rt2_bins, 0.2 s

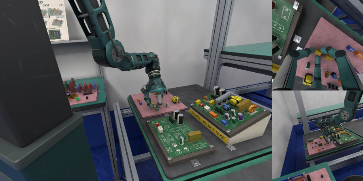R 364 -136 -19, 0 0 -100, 77 64 0, 21, tips 0 -19 153, 16 9 152, -16 9 152. Base. Camera -208 -304 334, 83 40 -40, 41 -91 -6

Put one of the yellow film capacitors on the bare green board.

0 128 128 126 128 128 128 218 128 128 128 128 128 128 128 128 128 128 128 128
